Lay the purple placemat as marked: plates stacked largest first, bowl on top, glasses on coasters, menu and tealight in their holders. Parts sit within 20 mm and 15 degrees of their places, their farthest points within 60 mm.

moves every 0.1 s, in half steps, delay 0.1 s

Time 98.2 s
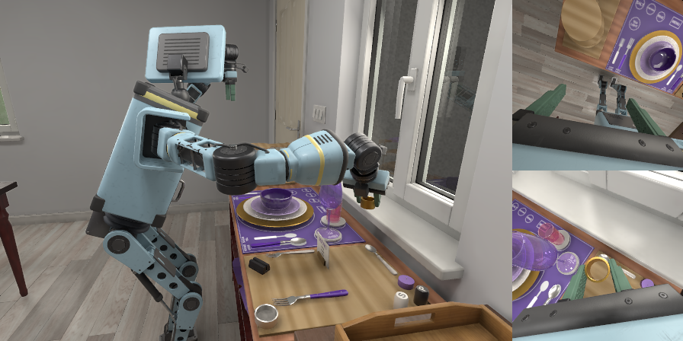C517 R583577447534581547580501441040e489543402 L468515604500600499528499404110e422498653

R491424576
R490432584
R489436588e523472524
R490444592e530474531
R489452596e531482536
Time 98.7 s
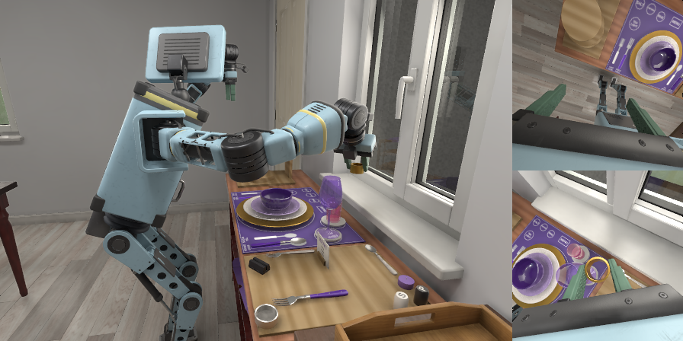C517 R579558469534581547581501441040e496536408 L468515604500600500528499404110e422498653

R488466602e534484540
R489476604
R488490608
R488500608
R487518604
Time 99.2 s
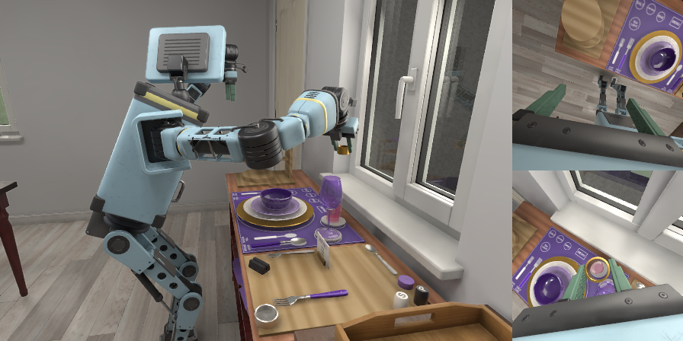C517 R576553498534581547581501441040e505534421 L468515604500600499528499404110e422498653

R488532602
R488544598
R487552593
R489558588e521516552
R489566586e519518553
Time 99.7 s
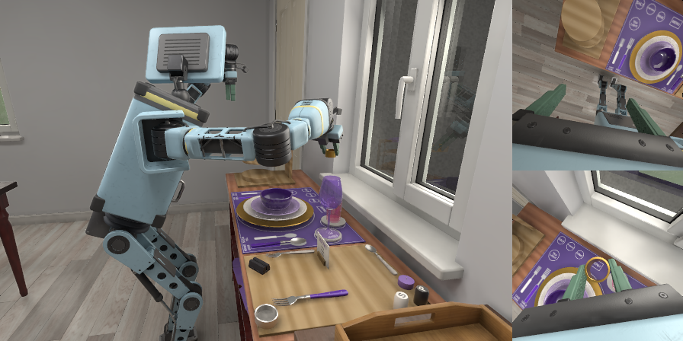C517 R572566525534582547581501441040e512537436 L468515604500600500528499404110e422498653

R490570580
R491578576500498500500
R492578572
R491582568
R492584566
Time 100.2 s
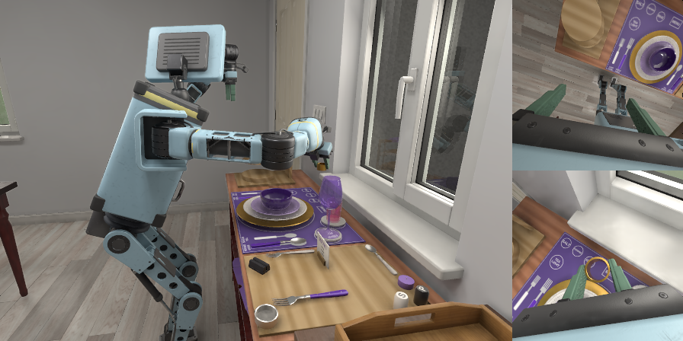C517 R570587545533582547581501441040e515546451 L468515604500600499528499404110e422498654

R492588562
R494592554
R494594544
R495590530e494538536
R498580518
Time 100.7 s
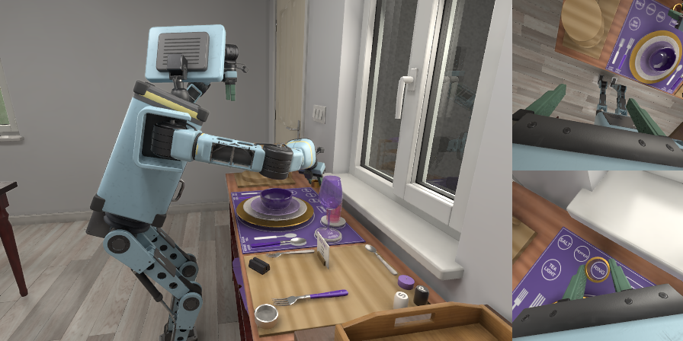C517 R568612559533582547581501441040e515558465 L468515604500600499528499404110e422498654

R500560508
R500546502
R500536498
R498534498
R500518500
